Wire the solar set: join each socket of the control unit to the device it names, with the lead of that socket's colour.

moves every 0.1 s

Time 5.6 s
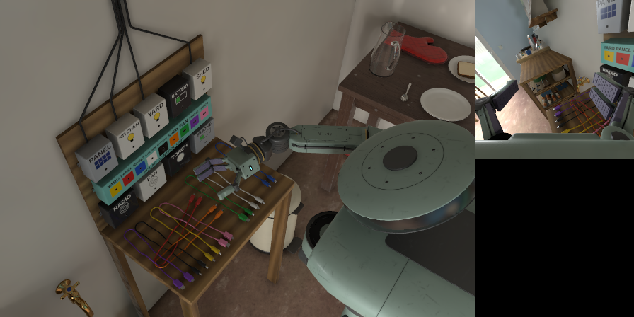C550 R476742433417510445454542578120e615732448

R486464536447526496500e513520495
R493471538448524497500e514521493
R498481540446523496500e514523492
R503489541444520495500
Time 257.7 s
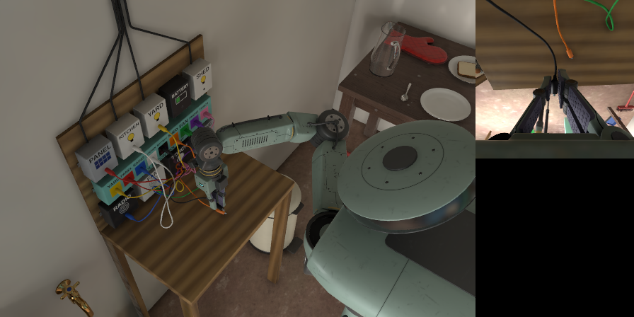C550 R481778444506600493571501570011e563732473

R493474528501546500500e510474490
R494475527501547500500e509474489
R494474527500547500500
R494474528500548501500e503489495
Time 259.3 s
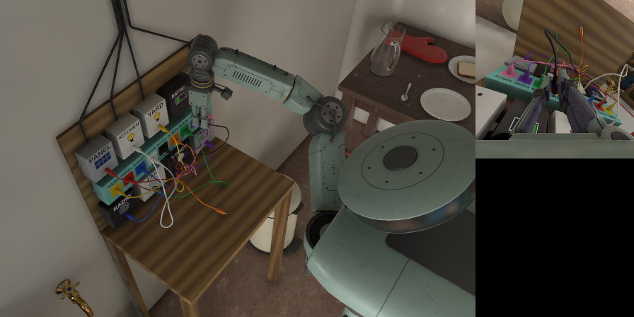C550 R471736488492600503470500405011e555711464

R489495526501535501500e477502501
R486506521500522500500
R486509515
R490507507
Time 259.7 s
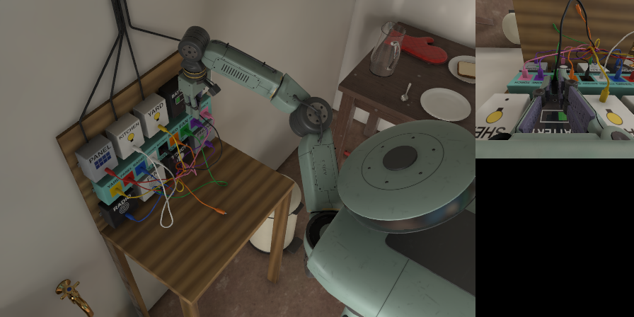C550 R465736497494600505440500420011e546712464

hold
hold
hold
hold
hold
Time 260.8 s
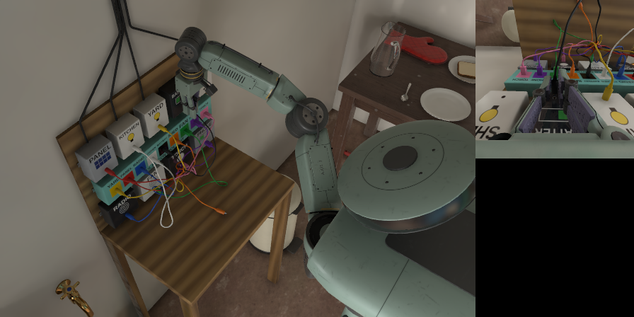C550 R463737498493600505441500419011e544713464

R496501503
R496500503
R495500503
R495500503
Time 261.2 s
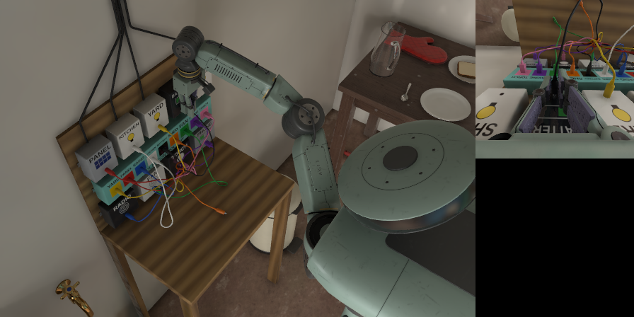C550 R462737500494600505441500420011e541713464

R495500504
R495500504
R494500505501500501500
R493500506
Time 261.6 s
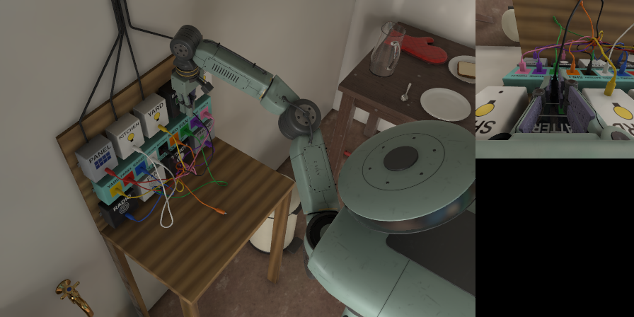C550 R461737501494600505441500419011e539714464

R494500505
hold
hold
R498500502501500501511
R500497500501500500500
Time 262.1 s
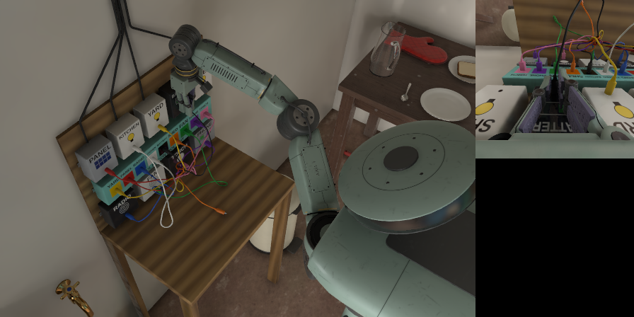C550 R460737501494600505441501419013e538714464

R504489497501497501500
R508483491501492502500e513491497
R517492481500478500500e525495502
R524509472499464496500e532505507
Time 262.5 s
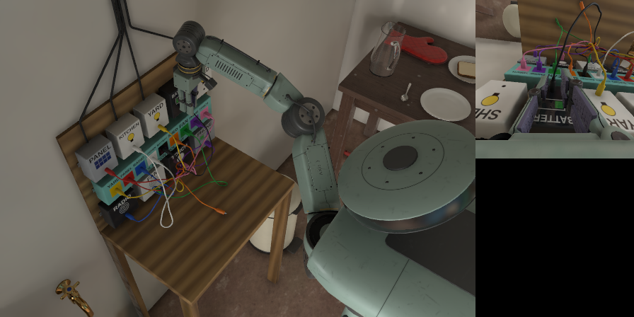C550 R463733497493600505453501412023e543711463

R526520469499455493500e530513510
R525523468499450492500e525515509
R519522472499451492500e516514508
R516522475500450492500e511515508
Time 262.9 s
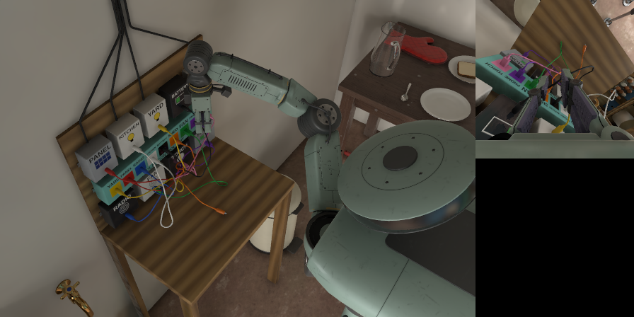C550 R473741485500600502517502401023e554717467

R512522478502450493500e509516508
R512522479503451494500e513509504
R511523479503451495500e517504501
R512523478504450495500e518507502
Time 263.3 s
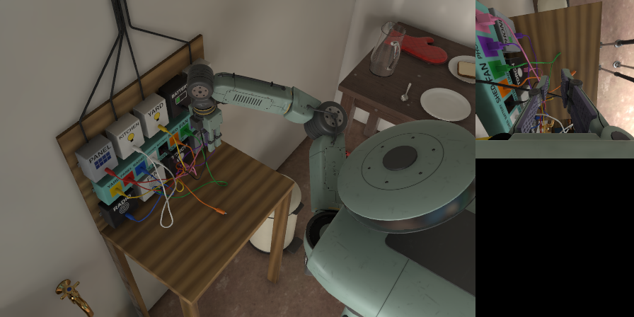C550 R478750476505599509576502436023e559721469

R511524478505450496500e521509502
R510526479505451498500e524509501
R511528479505451499500e526515502
R511527480505451500500e528517501
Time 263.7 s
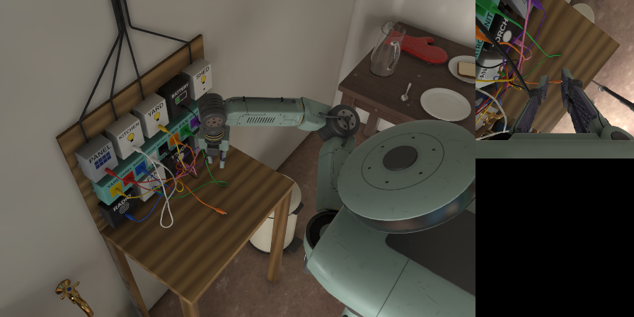C550 R483761467499598519600501501023e569725470

R510528479505451500500e531518500
R510528479505451501500e530527501
R510528478504451502500e530540503
R510529478503450503500e530551503
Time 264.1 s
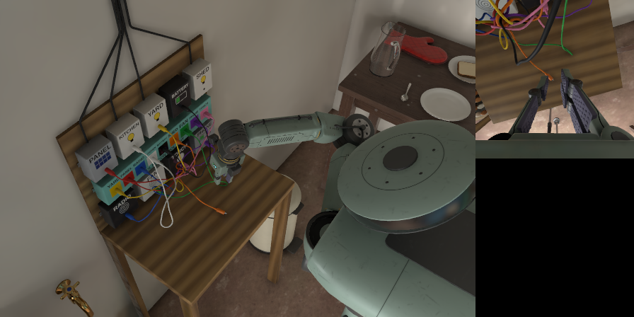C550 R487772458483596520576500565023e581736470

R509530479503450504500e529553499
R507534481502453505500e526555495
R499541491501466503500
R491547502500479502500
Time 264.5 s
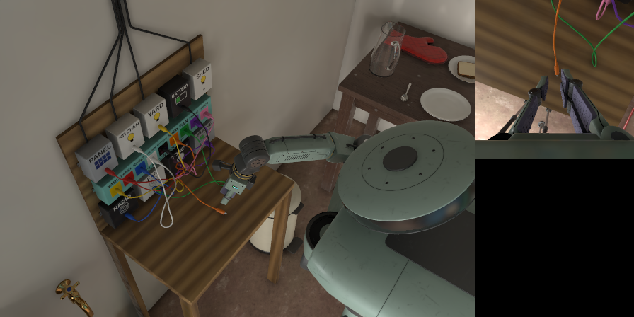C550 R489786451468594508524500597023e591758469

R487541507
R489529508500497500500
R493513506
hold
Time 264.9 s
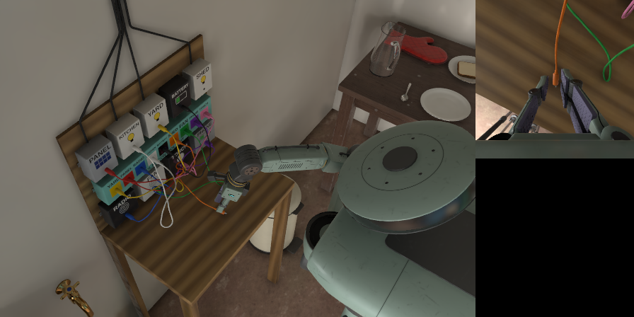C550 R485799454467594505515501599023e589767470

hold
hold
hold
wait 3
R500507501500502507500
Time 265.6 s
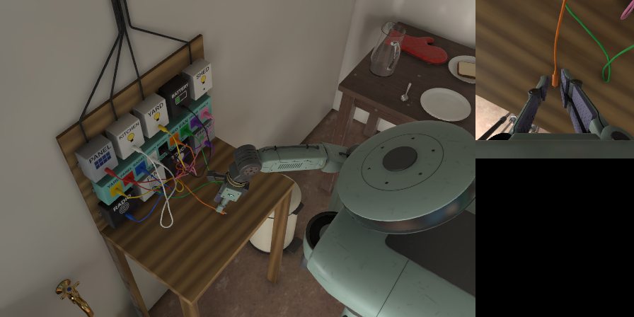C550 R484799454466594505516500599023e589767470

R499514503501503512500
R497517503501502510500
R495514502
R496509501
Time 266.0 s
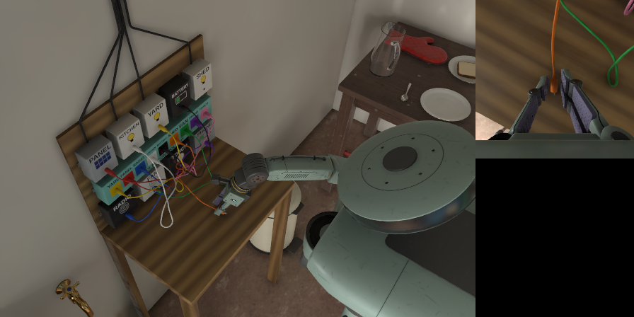C550 R483805455456590506518502598023e595777465

hold
R500500500
hold
R500500500500500500477
hold
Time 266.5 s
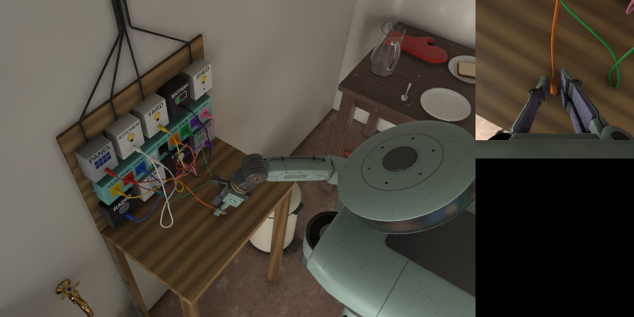C550 R483806455456590507518502598022e595777465

hold
hold
hold
hold
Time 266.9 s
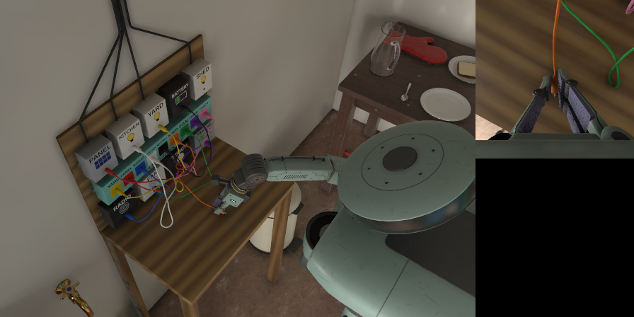C550 R483806455456590507518502598012e595777465

hold
hold
hold
hold
R502489498500501497500e496486505
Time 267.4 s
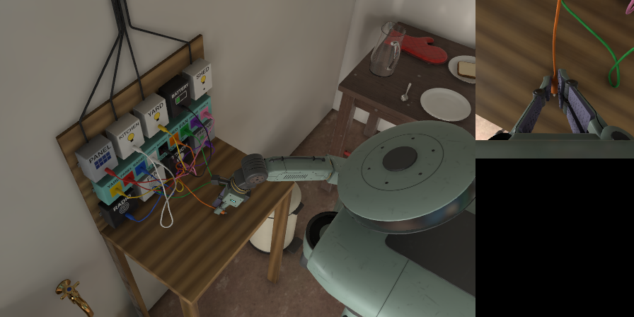C550 R483806455456590506518502598011e595777465

R504478497499503494500e490472510
R506466497499507491500
R506460498498512489500
R504450499496523487500e466440515
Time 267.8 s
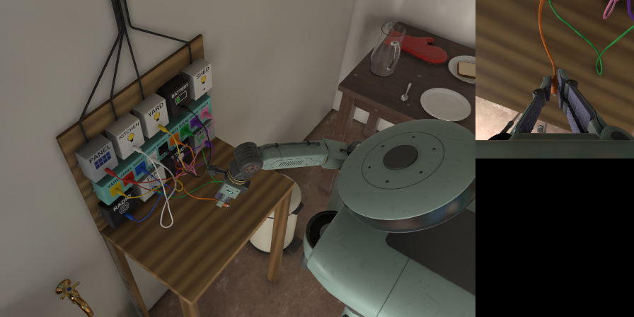C550 R485791454469595509531501595011e589763470

R502446500493533486500e463434511
R500443502491541485500e461433505
R499446503488544486500e467435497
R497454504486546488500e478435488
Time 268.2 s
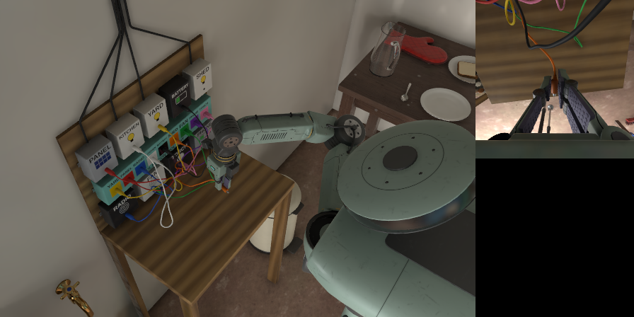C550 R486769455494600505577501563011e574737472

R495461506485547491500e486447486
R494469507485547494500e489473492
R493474508485546497500e494488496
R493476509484547499500e502491496
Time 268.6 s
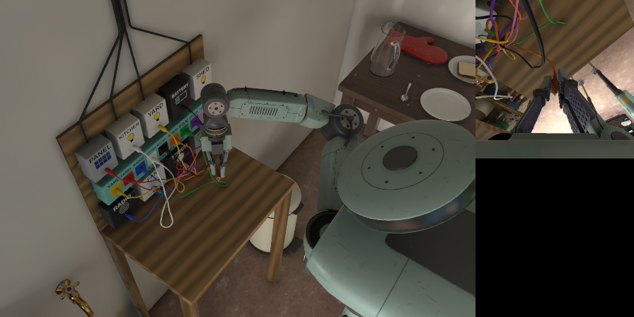C550 R483758457500599488599501511011e570722468

R493476510484548502500e511491494
R493478511487548504500e517498495
R494480513490549505500e519509499
R495482515493549505500e519512500
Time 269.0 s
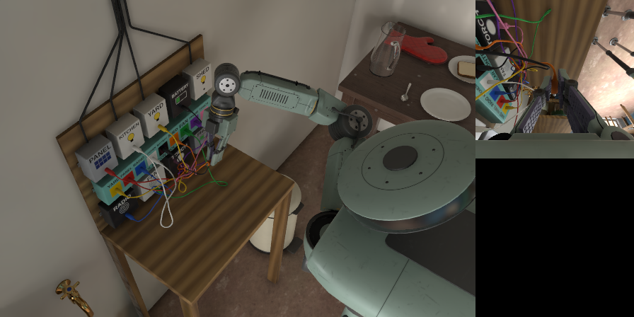C550 R480748463479595475579501438011e575722467

R496484517496549504500e520504496
R497485519498549502500e516500495
R498485520499550501500e512498495
R499486523500550501500e504499498
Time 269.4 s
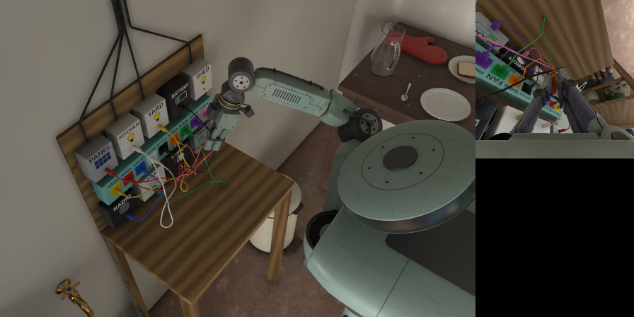C550 R479742470465593492521500402011e582723465

R499486527500549499500e497493498
R499487534500545496500e485491501
R500489540499538493500e477483499
R501492544497531491500e472480498
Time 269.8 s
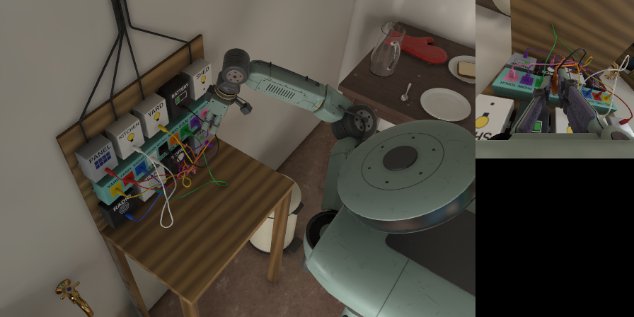C550 R479737485472595511462500407011e577719465

R501493544496526490500e469479496
R501494537496519492500e471485498
R500495529497515494500
R501497517499509497500
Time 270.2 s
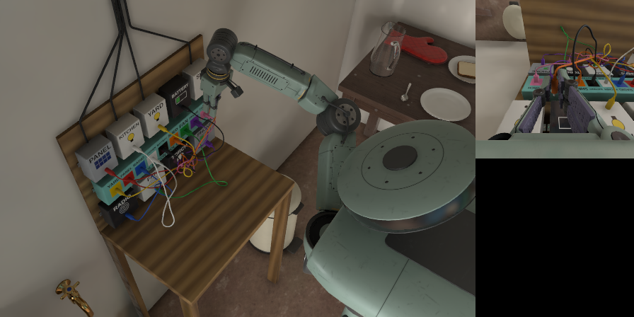C550 R479735498485598510441499419011e565713464

hold
hold
hold
hold
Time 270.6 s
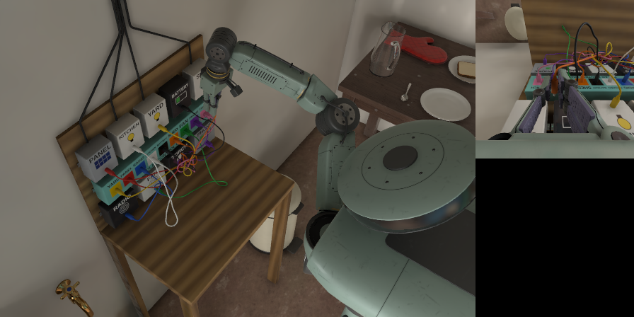C550 R479735499486598511439500421011e564713464

hold
hold
hold
hold
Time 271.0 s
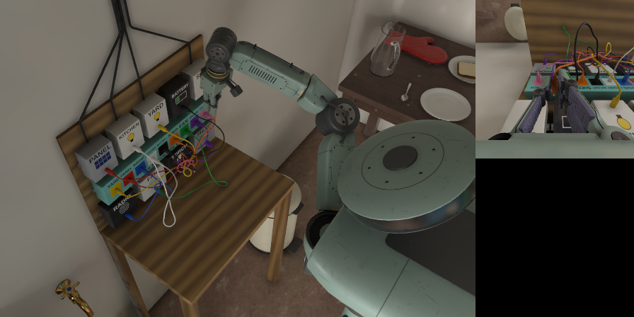C550 R479735499486598511439500421011e564713464

R500500502500500499500
R501500505
R501500506500499499500
R502500506499499499500
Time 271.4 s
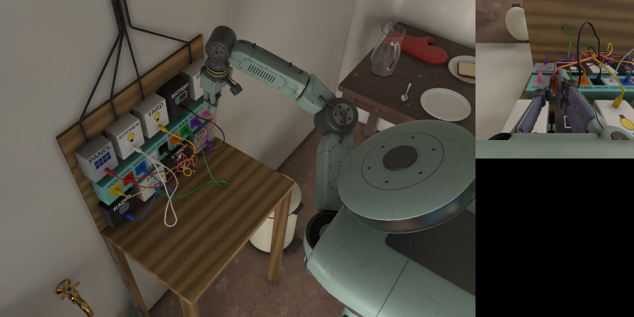C550 R479735501487599511440500420011e563713464

R502500506
R502500507
R501500506500500499500
R501500506
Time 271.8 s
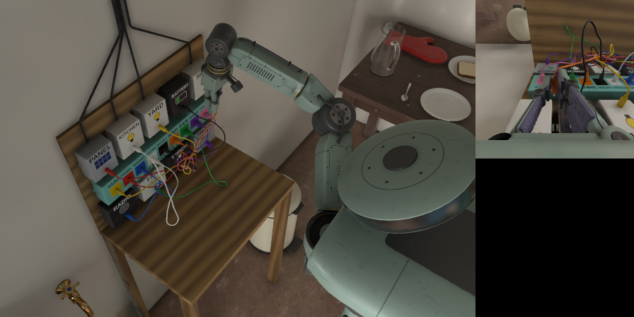C550 R480735503488599509440500420011e562713465

R501500506
R502500507500500499500
R502500506
R502500506500499499500
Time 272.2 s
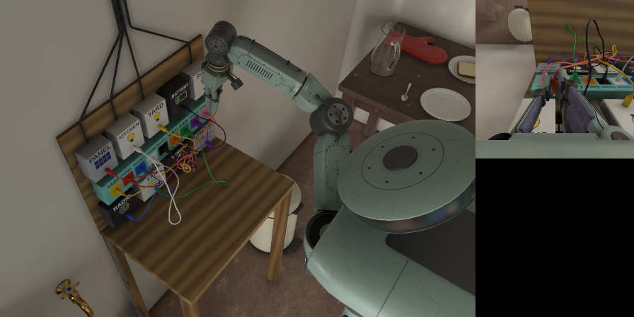C550 R480735506488599509440500420011e561714465

R502500506500499499500
R502500506
R502501506499500499500
R502500506
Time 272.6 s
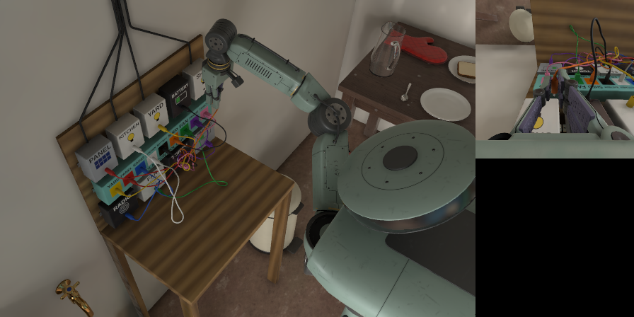C550 R481736508489599508440500420011e559714466

R501500507
R501500507500500499500
R502500507
R502500506500499499500
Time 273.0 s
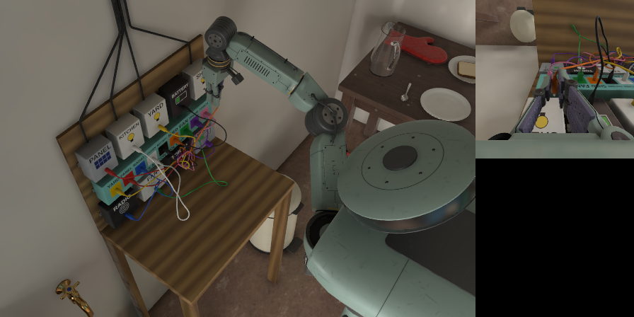C550 R481736511490599507440500420011e557715466

R502500506
R502500506500500499500e496497498
R502500506500500499500
R502500507
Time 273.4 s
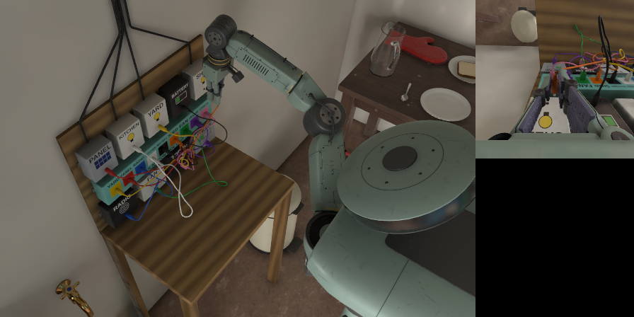C550 R481736513491599507441500419011e556714466

R502500507500500499500
R502500507
R501500507500500499500
R500500507
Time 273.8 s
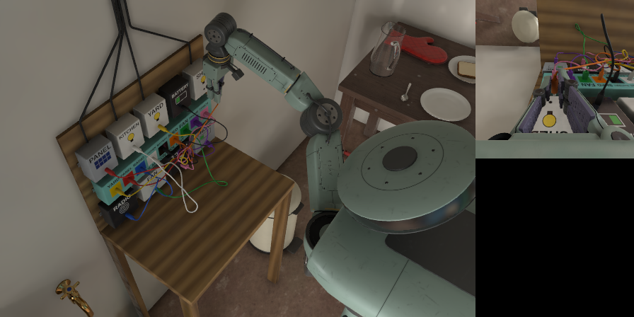C550 R481736515492599506441500419011e554715466

R499500507
R499500507
R498500507500499499500
R498500506
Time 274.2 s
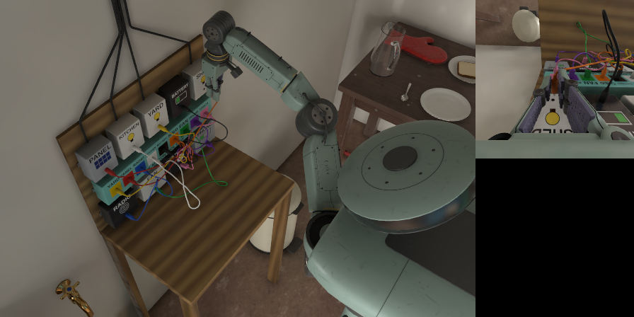C550 R480737518492600505441499419011e551715466

R499500504
hold
R501499502
hold
hold
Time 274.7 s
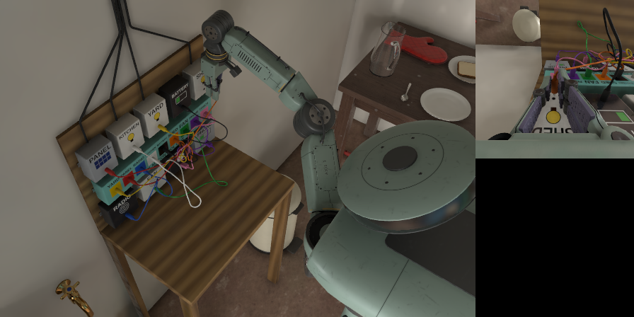C550 R480737518492600505442500419011e549715466

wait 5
R502499501
R504498502
R505496503
R506496504
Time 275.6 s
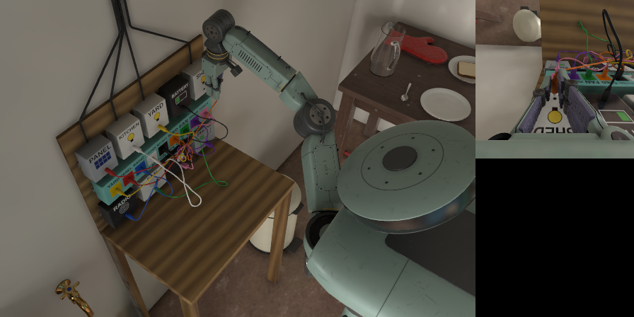C550 R481736519492600505442500419011e550715466

R506496504
R507496505
R507496505
R507496505
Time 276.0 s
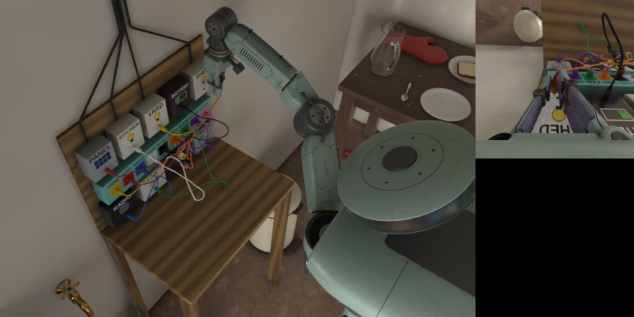C550 R482735520492600505442499419011e550715466

R507496505
R507496505
R507496505
hold
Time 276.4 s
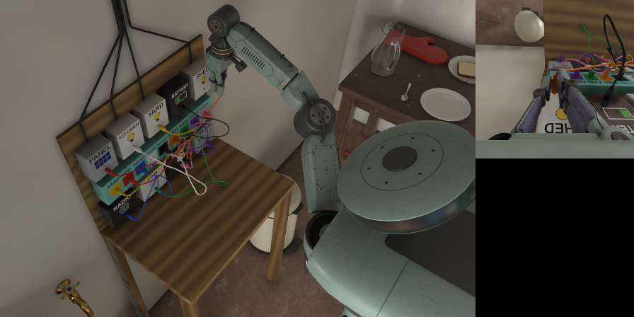C550 R484734521492600505442499419011e550715466

hold
hold
hold
R499502498
R495505494
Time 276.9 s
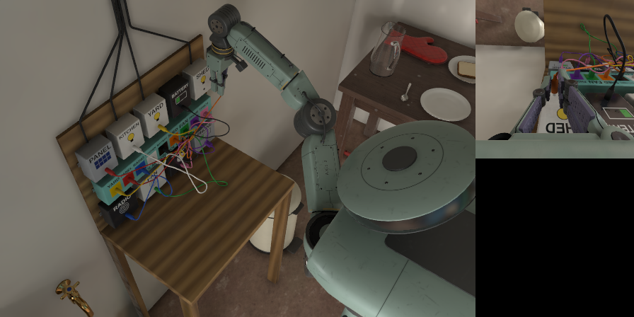C550 R484734520492600505442499419011e550715466

R491507494e501499500
R489506495
R492503497
hold
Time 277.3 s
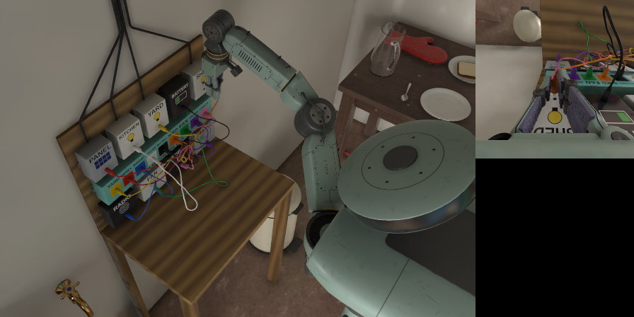C550 R480737518493600506442500419011e550715466

hold
hold
hold
hold
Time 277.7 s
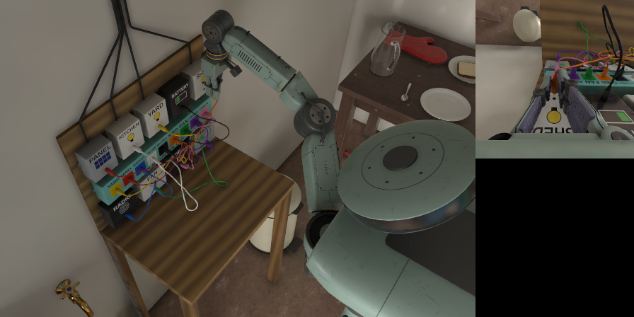C550 R480737518492600506442500419011e550715466

hold
hold
hold
hold
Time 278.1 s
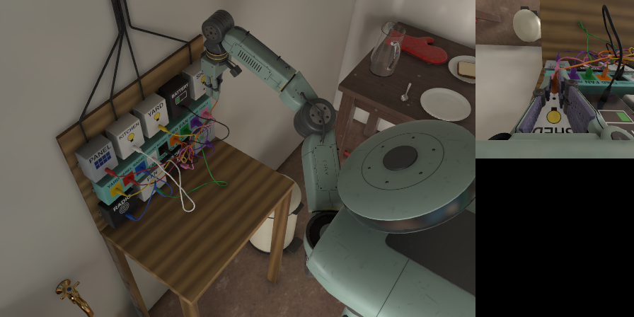C550 R480737518492600506442500419011e550715466

hold
hold
hold
hold
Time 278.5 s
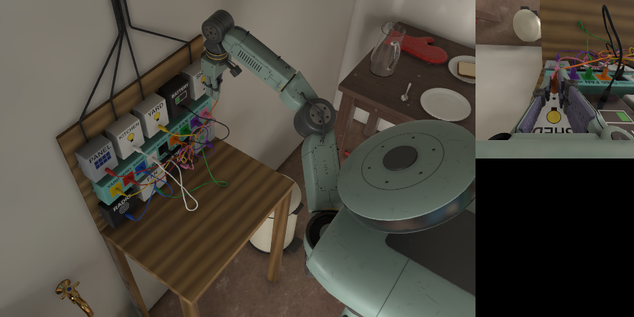C550 R480737518492600506442500419011e550715466

hold
hold
hold
hold
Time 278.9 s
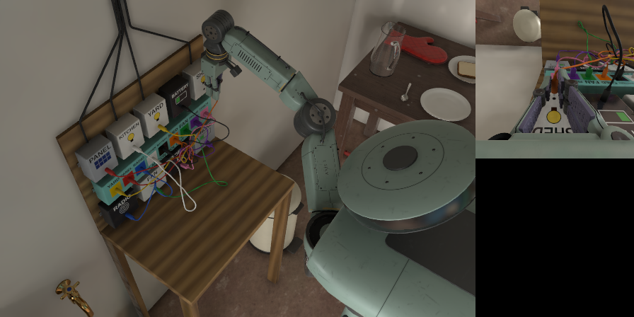C550 R480737518492600506442500419011e550715466

R498500502
R496499503
R495499504
R496499504
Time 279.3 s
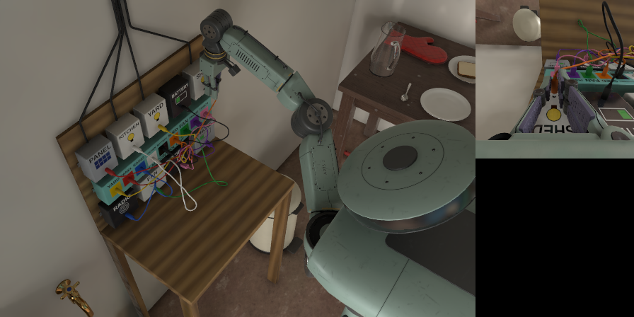C550 R479736519492600505442500419011e547715466

R496500504
R496500504
R494500505
R493501506
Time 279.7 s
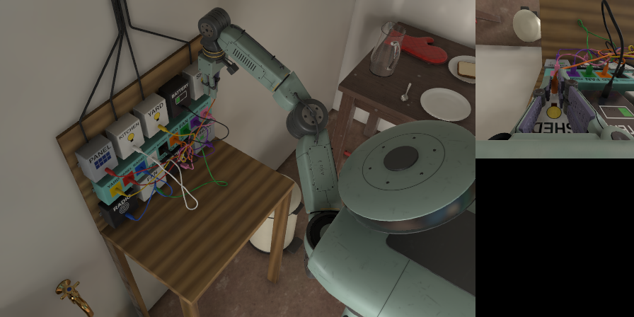C550 R478736520494600504442500419011e544715465

R491501508
R490501509
hold
hold
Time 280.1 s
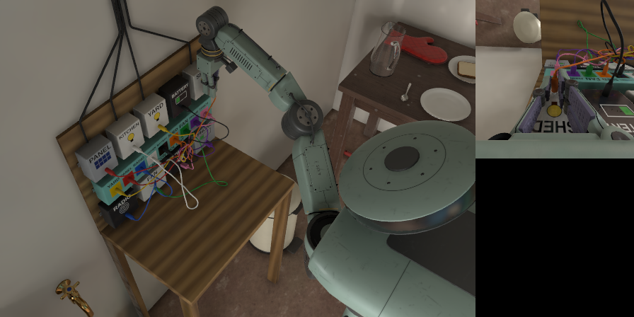C550 R477736520495600503442500419012e541715465

hold
hold
R495501505
R497500503502500502500
R500500500501500501500
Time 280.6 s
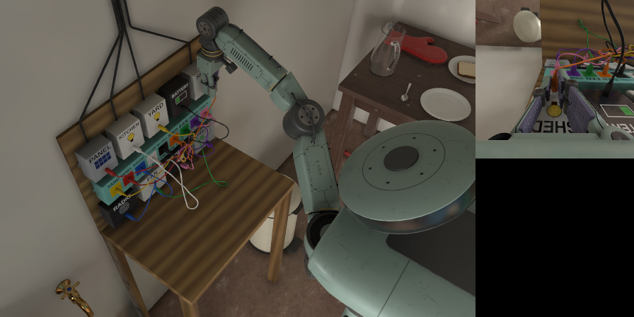C550 R477736520494600504442500419011e542715465

R503499498
R506499496500500500500
R508498495499500499500
hold
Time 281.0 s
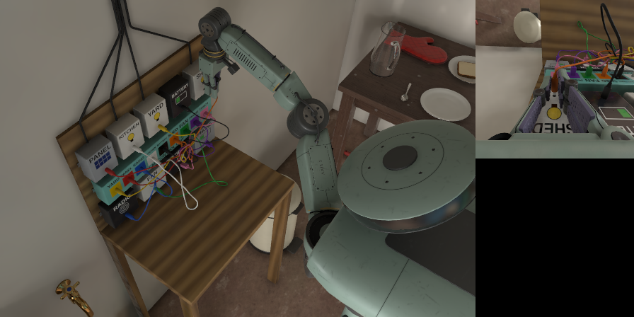C550 R479736519494600504442500419011e545715466

hold
R500500500
hold
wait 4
R500500501501500500500
